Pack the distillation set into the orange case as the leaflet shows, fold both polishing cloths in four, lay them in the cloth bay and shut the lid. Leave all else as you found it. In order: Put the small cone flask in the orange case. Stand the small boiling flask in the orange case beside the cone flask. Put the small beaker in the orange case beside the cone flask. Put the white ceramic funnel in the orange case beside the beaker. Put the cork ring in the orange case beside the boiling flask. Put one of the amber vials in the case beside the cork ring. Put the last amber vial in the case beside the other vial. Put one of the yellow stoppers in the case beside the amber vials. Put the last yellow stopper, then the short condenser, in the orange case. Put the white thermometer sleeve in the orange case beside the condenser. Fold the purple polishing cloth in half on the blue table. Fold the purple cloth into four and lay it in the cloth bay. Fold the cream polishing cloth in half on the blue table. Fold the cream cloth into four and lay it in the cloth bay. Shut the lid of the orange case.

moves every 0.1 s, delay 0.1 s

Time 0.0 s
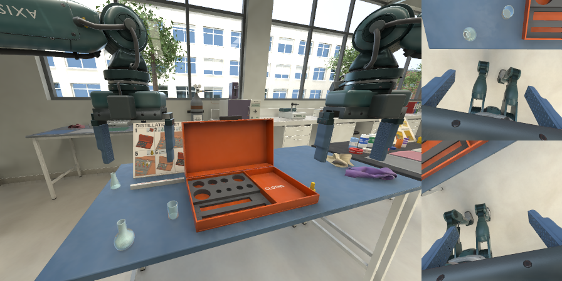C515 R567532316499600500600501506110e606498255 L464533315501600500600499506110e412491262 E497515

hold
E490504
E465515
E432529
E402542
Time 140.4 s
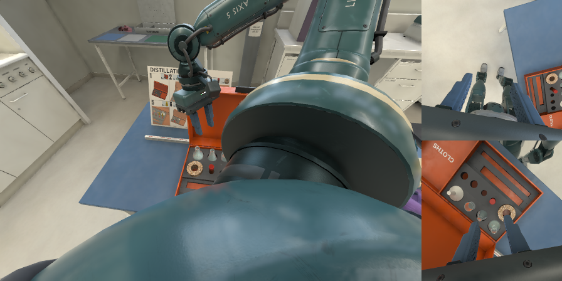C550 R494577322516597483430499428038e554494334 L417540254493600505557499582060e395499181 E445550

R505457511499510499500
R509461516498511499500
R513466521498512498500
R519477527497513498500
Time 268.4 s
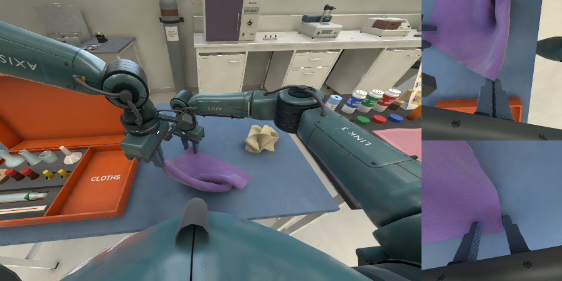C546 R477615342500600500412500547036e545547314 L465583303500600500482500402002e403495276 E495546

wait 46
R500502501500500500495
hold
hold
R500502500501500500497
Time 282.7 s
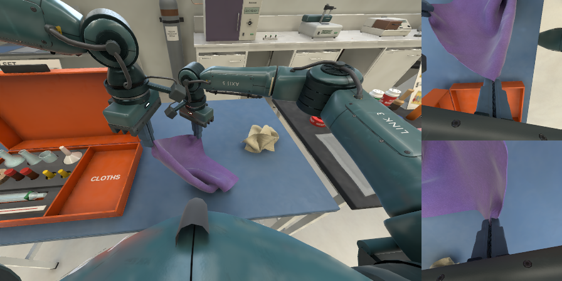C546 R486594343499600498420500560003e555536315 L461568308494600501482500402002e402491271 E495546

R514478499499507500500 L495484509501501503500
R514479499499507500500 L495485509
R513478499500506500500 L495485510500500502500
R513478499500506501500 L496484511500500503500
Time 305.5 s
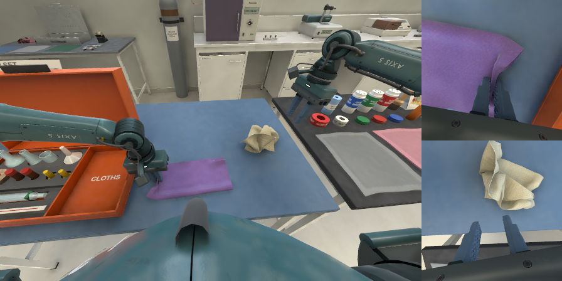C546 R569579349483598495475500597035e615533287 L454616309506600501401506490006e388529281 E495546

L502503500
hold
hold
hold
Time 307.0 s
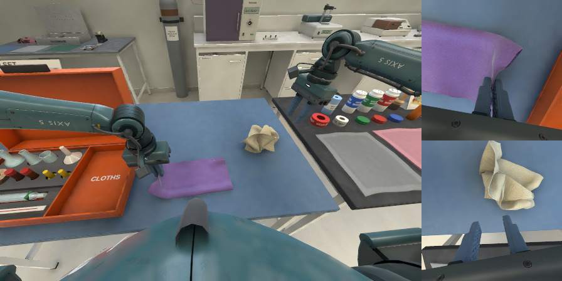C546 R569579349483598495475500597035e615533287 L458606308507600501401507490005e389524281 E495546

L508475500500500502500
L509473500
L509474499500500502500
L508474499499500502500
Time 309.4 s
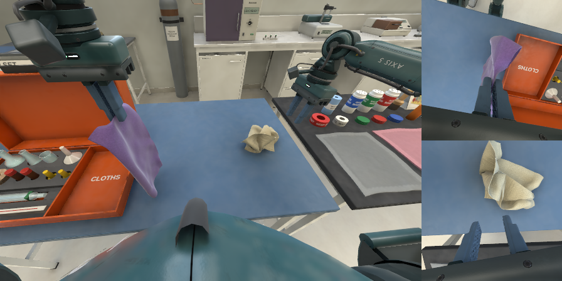C546 R569579349483598495475500597035e615533287 L453546304500600500401500490005e388502267 E495546

L478494497
L478496497
L479496497
L479497497
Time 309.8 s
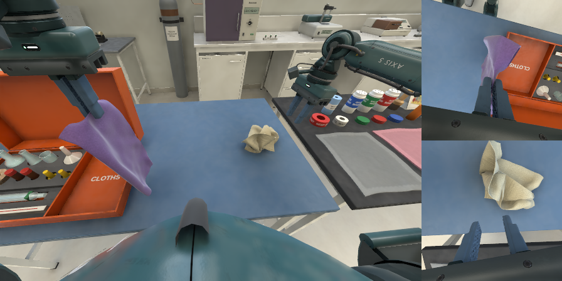C546 R569579349483598495475500597035e615533287 L443543302500600500401500490005e382505261 E495546

L479498498
L479499498e491505487
L479499498
L479499498
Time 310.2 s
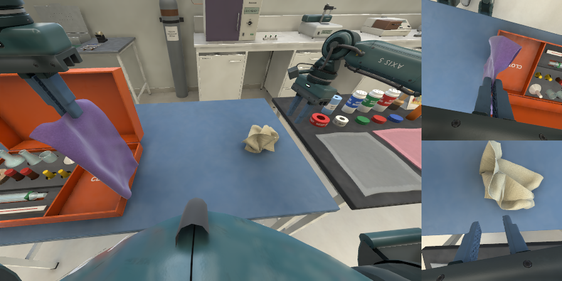C546 R569579349483598495475500597035e615533286 L434543301500600500401500490005e378508256 E495546

L479500498
L480501498
L480500498
L479500498
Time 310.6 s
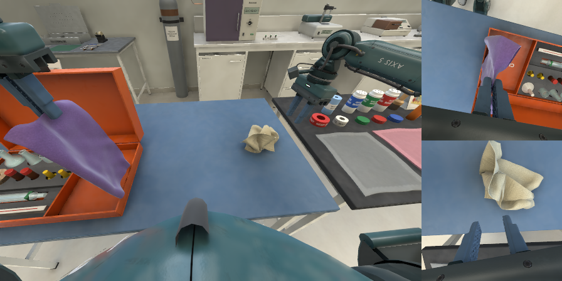C546 R569579349483598495475500597035e615533287 L425542300500600500401500490005e374512251 E495546

L479500498
L479500498
L479500498
L480500498
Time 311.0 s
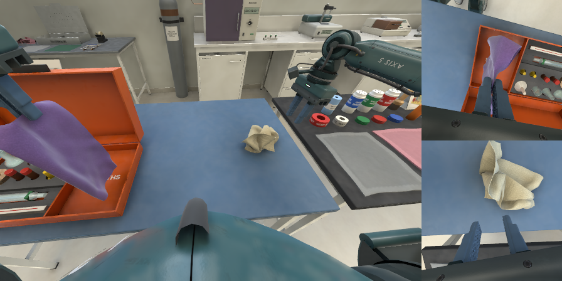C546 R569579349483598495475500597035e615533287 L416542300500600500401500490005e371516247 E495546

L479500498
L479500498
L479500498
L480500498499500500500
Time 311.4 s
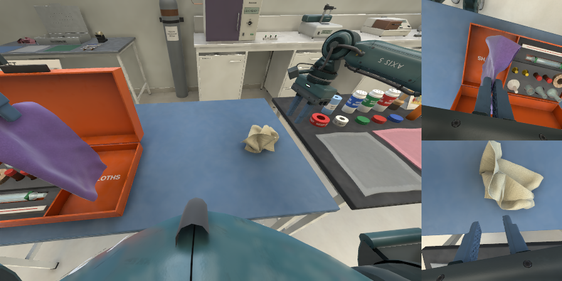C546 R569579349483598495475500597035e615533287 L407542299500600500401500490005e369519243 E495546

L480500498
L484500499
L489500499
hold
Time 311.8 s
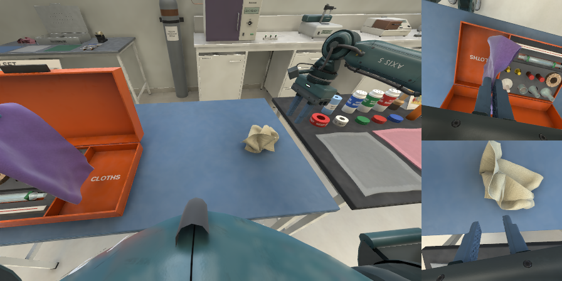C546 R569579349483598495475500597035e615533287 L399542298500600499401500489005e367521239 E495546

hold
hold
hold
hold
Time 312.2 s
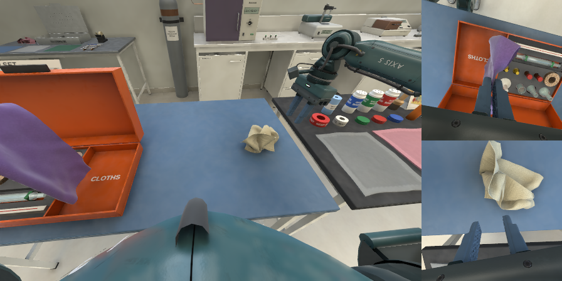C546 R569579349483598495475500597035e615533287 L398543298500600499401500490005e367521238 E495546

hold
hold
hold
hold
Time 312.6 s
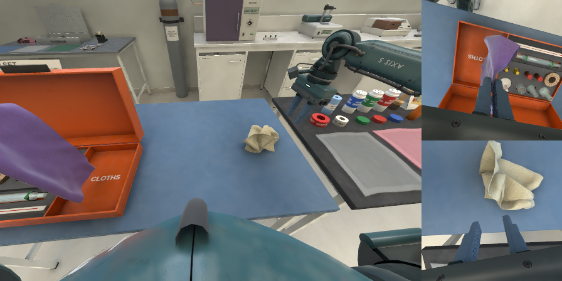C546 R569579349483598495475500597035e615533287 L398542298500600499401500490005e367521238 E495546

hold
hold
hold
E502500
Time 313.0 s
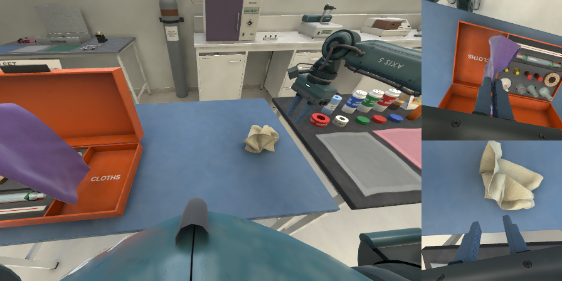C546 R569579349483598495475500597035e615533287 L398542298500600499401500490005e367521238 E495546

E518499
E544496
E567493
E572492
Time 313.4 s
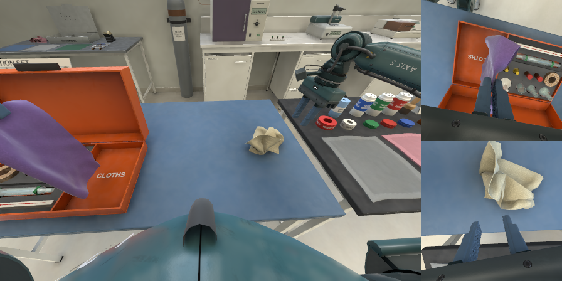C546 R577579344483598496481500598035e619533279 L403543304500600499400500496005e368521247 E499546

E555494
hold
hold
hold
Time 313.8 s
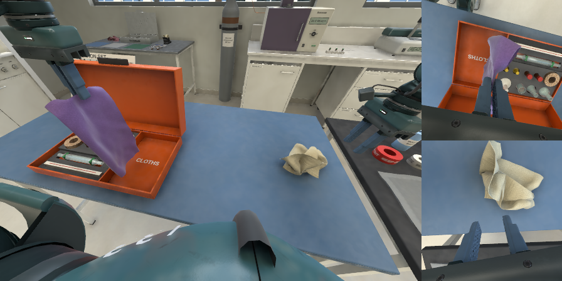C544 R604579321482598501506500600035e628534247 L425543325500600499402500521005e378522278 E513544

hold
hold
hold
hold
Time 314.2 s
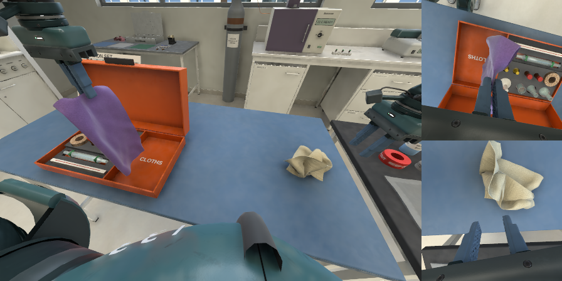C544 R605579319482598501508500600035e628534245 L427543326500600499403500522005e378522280 E514544

L498502501500501500500
L497505502
L495509502501501499500
L494510502
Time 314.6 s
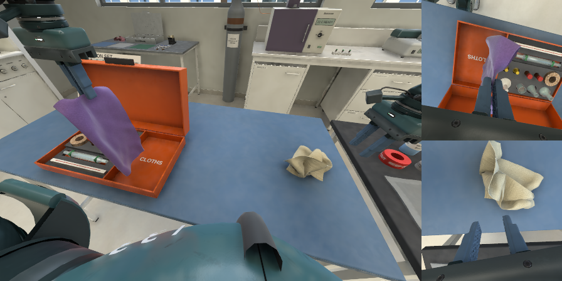C544 R605579319482598501508500600035e628534245 L426544327500600499403500523005e378523280 E514544

L492510503500501500500
L491509504
L490507504500501500500
L488505503
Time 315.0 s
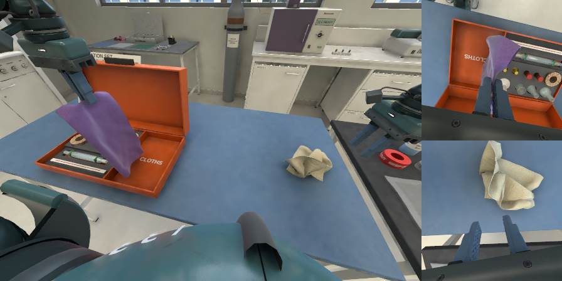C544 R605579319482598501508500600035e628534245 L423548328500600500403500524005e376526278 E514544

L487504503
L488505503
L489506503
L491508502
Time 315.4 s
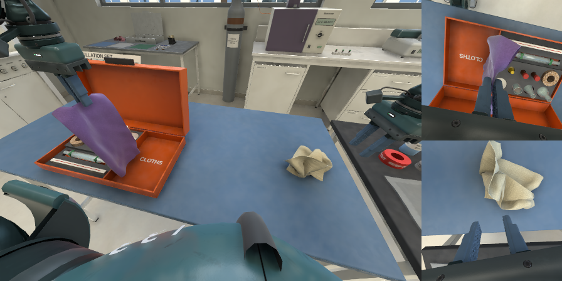C544 R605579319482598501508500600035e628534245 L418550329501600500403501525005e375528277 E514544

L497509501
L502511499
L505512499
L507511498
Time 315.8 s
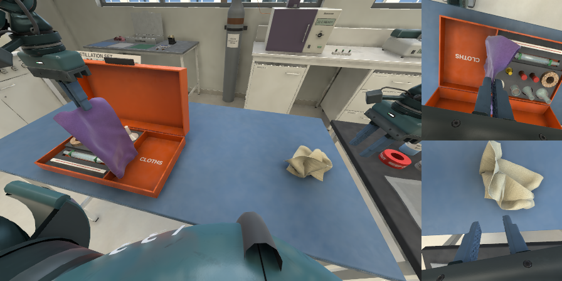C544 R605579319482598501508500600035e628534245 L416554330500600500403500525005e374531275 E514544

L508511498
L508510498
L508509498
L509509498
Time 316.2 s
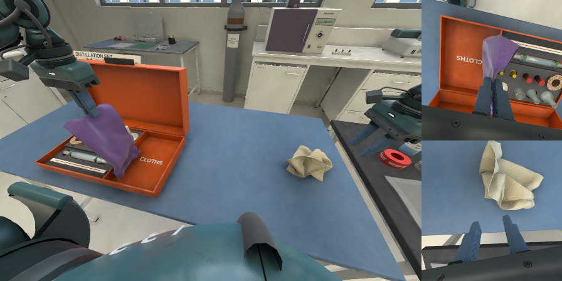C544 R605579319482598501508500600035e628534245 L419559329500600500403500525005e374532275 E514544

L511508497
L511507497
L511507497
L510508497
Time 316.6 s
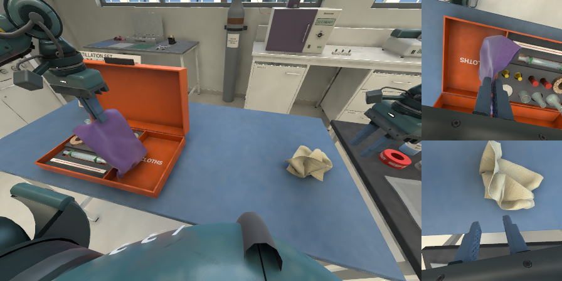C544 R605579319482598501508500600035e628534245 L423563328500600500403500525005e374532276 E514544

L510508497e501494500
L510507498e501495501
L511506498
L511508497
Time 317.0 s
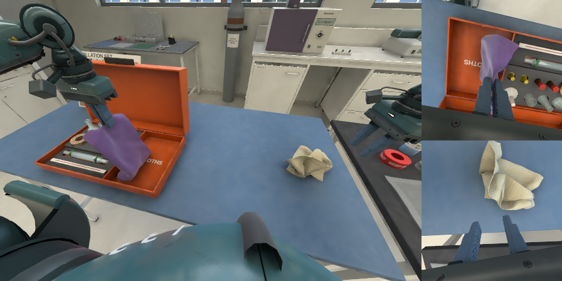C544 R605579319482598501508500600035e628534245 L428566327501600500403501525005e375530277 E514544

L510507498
L510507497
L510507497
L510507498
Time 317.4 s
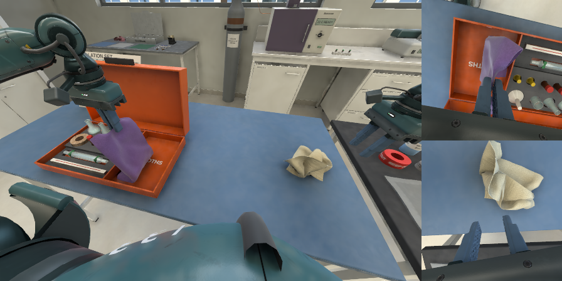C544 R605579319482598501508500600035e628534245 L432569326500600500403500525005e376530278 E514544

L508506498
L506504498
L503502499
hold
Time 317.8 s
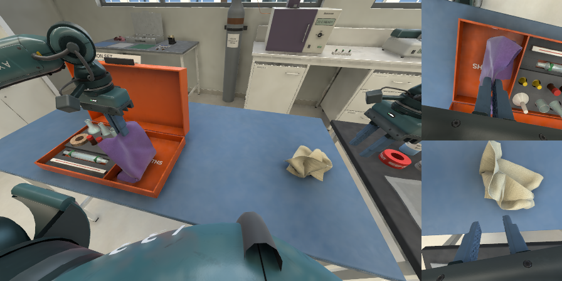C544 R605579319482598501508500600035e628534245 L436571325501600500403501525005e376529280 E514544

hold
hold
L502502500
L505504499
L508506498
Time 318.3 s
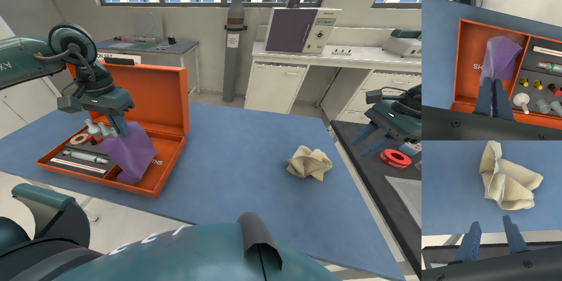C544 R605579319482598501508500600035e628534245 L436572325501600500403501525005e377529280 E514544

L510507497
L511508497501500501500
L511508497
L511508497
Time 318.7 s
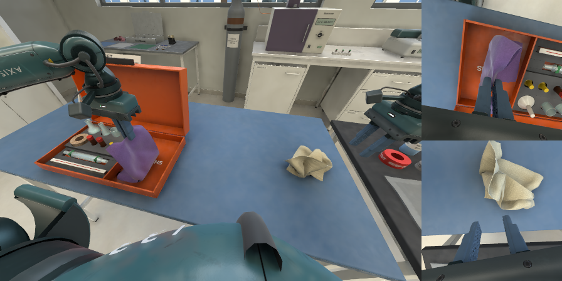C544 R605579319482598501508500600035e628534245 L440575324500600500403500525005e378528282 E514544

L510507498
L510507498
L510508497
L511508497
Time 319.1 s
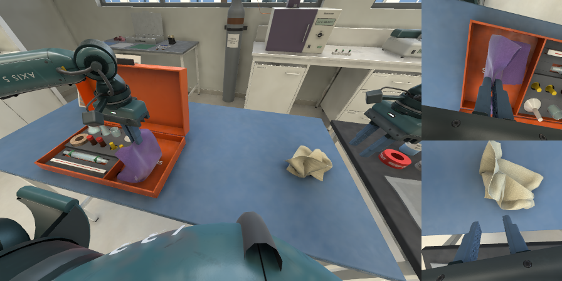C544 R605579319482598501508500600035e628534245 L445578322500600501403500525005e380527285 E514544

L511509497
L510509498
L509509498e506495506
L509509498
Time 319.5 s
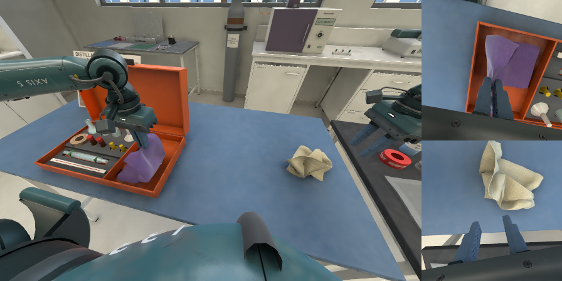C544 R605579319482598501508500600035e628534245 L449582321500600501403500525005e382526288 E514544

L509510498
L509510498
L508510498
L507507498
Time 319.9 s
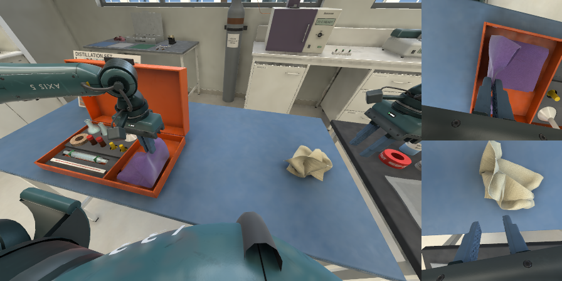C544 R605579319482598501508500600035e628534245 L453586320500600501403500525005e384525291 E514544

L505505499
hold
hold
hold
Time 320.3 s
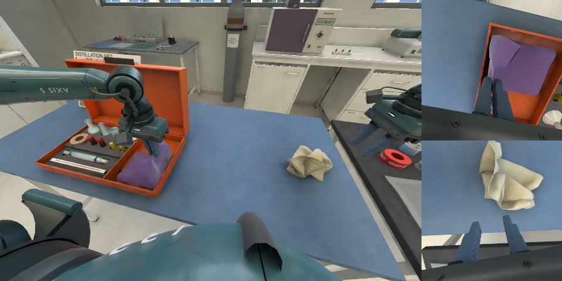C544 R605579319482598501508500600035e628534245 L456588320500600500403500525005e386525293 E514544

hold
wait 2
L497501500500499501500
L493502501
L490504503500498500500
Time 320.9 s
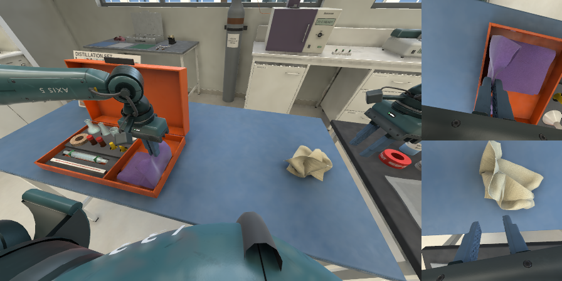C544 R605579319482598501508500600035e628534245 L455588320500600501403500525005e386525292 E514544

L487505504
L486505504499498500500
L487505504
L487506504500498501500
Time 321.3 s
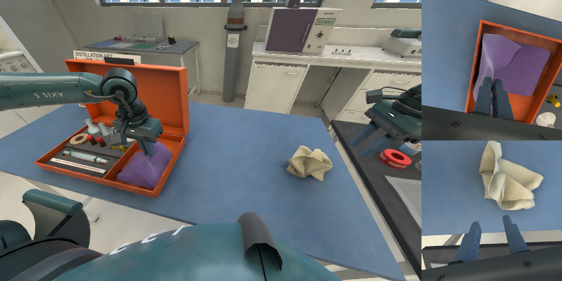C544 R605579319482598501508500600035e628534245 L450590321500600500403500522005e382528289 E514544

L487506504
L487507504
L488508504
L489508503
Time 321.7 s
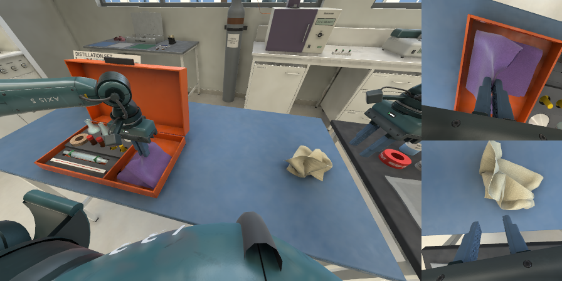C544 R605579319482598501508500600035e628534245 L445593323499600500402499521005e380530286 E514544

L489508504
L488509504
L488509504
L489509503
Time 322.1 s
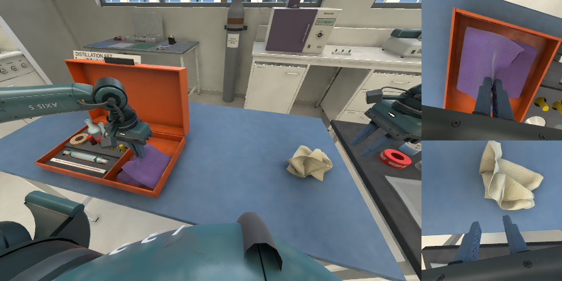C544 R605579319482598501508500600035e628534245 L440596325499600500402499521005e378533283 E514544

L490510503
L490511503
L490511503
L491511503
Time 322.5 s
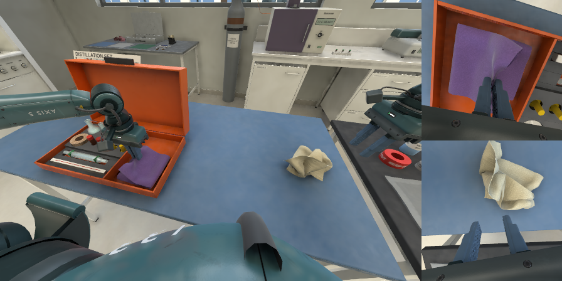C544 R605579319482598501508500600035e628534245 L435601326499600500402499521005e376535281 E514544

L492511503
L492512503
L492512502
L493509502
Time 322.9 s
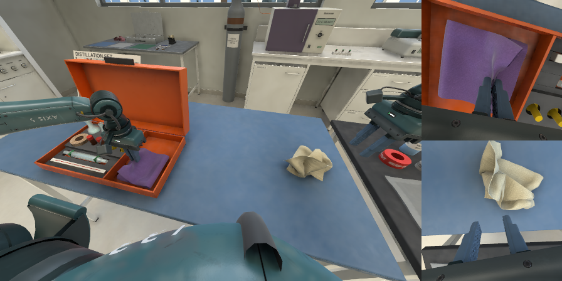C544 R605579319482598501508500600035e628534245 L431606327499600500402499521005e375537279 E514544

L495506502
hold
hold
L500500500
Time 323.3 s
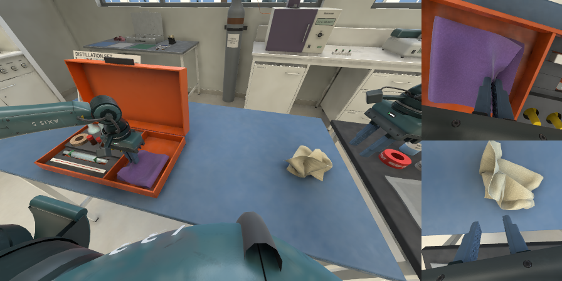C544 R605579319482598501508500600035e628534245 L429609328499600500402499521005e375538279 E514544

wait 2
L500502500
L499504500499500499500
L499506500
L498507501
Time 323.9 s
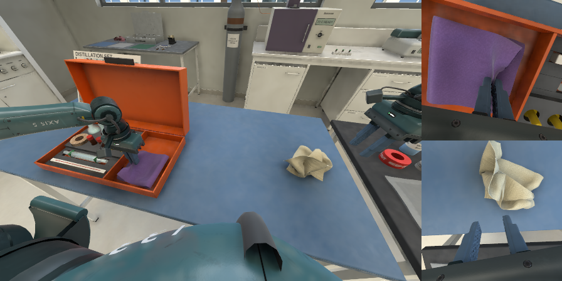C544 R605579319482598501508500600035e628534245 L429610328500600499402500521005e375538279 E514544

L498507501
L499505500
hold
hold
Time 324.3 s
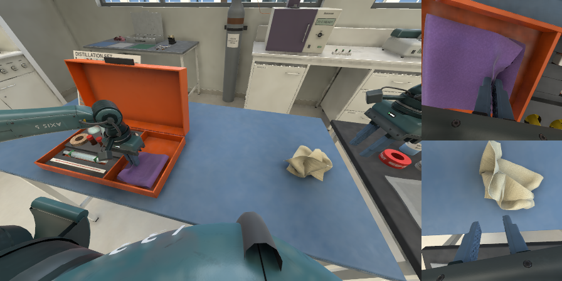C544 R605579319482598501508500600035e628534245 L428612328500600499402500521005e375538279 E514544

L500500501
hold
L500500500500500500509
hold
L499500500501500500510
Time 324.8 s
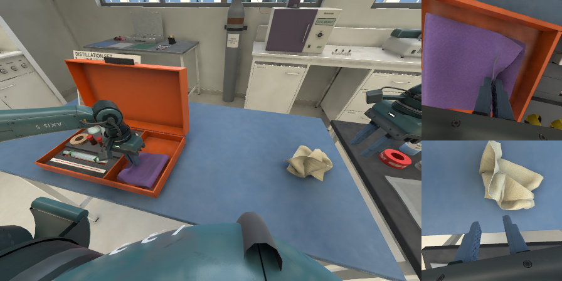C544 R605579319482598501508500600035e628534245 L429612328500600499402500521007e375538279 E514544

L498499501501500500504
L497499501
L497499501500499500506
L498499501500500500514
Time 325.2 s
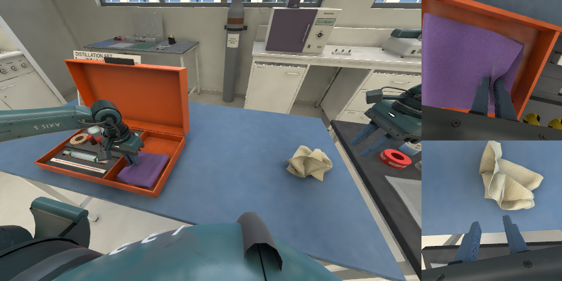C544 R605579319482598501508500600035e628534245 L428612328500600500402500521010e375538278 E514544

L498499501500500500500
L498498501500500500507
L498495501
L498492500
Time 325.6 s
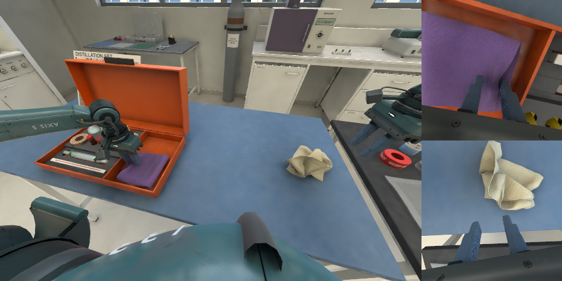C544 R605579319482598501508500600035e628534245 L427611329500600500402500520028e374539278 E514544

L498490500
L499488500
L500488500
L501487500500500500503
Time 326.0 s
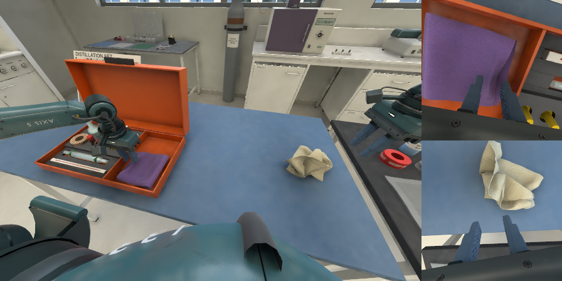C544 R605579319482598501508500600035e628534245 L426607329500600500402500520028e374539276 E514544

L505481499500500500503
L509476499
L511473499
L512473498
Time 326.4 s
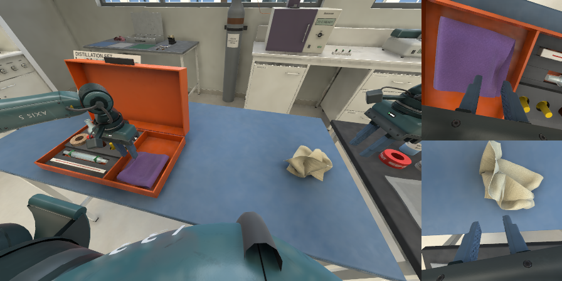C544 R605579319482598501508500600035e628534245 L428599329500600501402500520031e374538276 E514544

L512473498
L511474498
L508479499
L506486499
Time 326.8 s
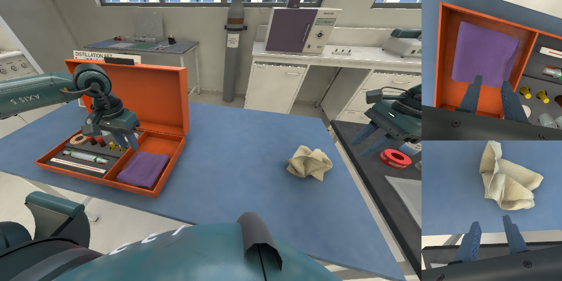C544 R605579319482598501508500600035e628534245 L433588328500600501402500520031e375535279 E514544

L503493500
hold
hold
hold
R501502500501500500500 L508500499499498500500
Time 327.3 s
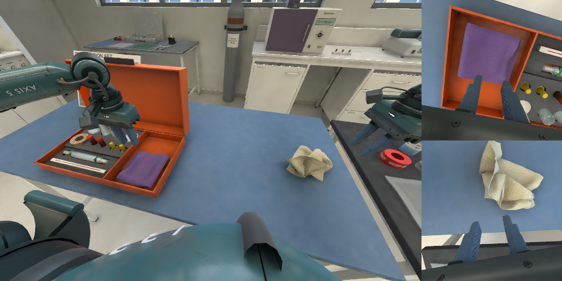C544 R605579319482598501508500600035e628534245 L435584328500600500402500520031e376533280 E514544

R502503499502501501500 L517500497498495500500e508490512
R502505499502502502500 L527500496498493500500e514486519
R503506499503503502500 L533500494497491500500
R503506499503503502500 L536501494497490500500
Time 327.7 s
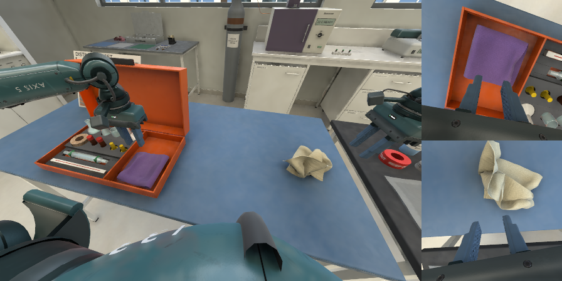C544 R606581319481598503509498600035e629534244 L441584327500600498401501514031e379530285 E514544

R503506498504502503497 L537500494497490500500
R502506498504502503500 L537500494496491500500
R503506498503503502500 L536500494496491500500
R503506499503503502500 L536500494497490500500e526487521
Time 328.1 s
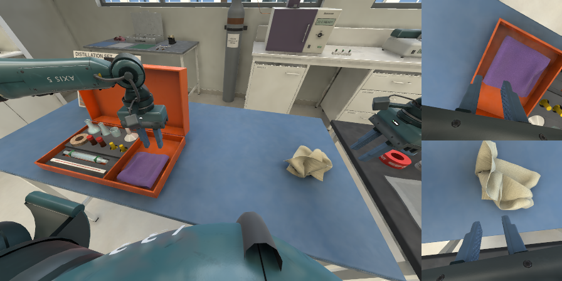C544 R607583318478597509513494599032e630536239 L457584324501600493400501500031e388525296 E514544

R503506499504503502500 L537500494497490500500e528486520
R503506498504502502500 L537501496497490499500
R503506499503502502500 L537502498497490498500
R502506499503502503500 L537503501497489496500
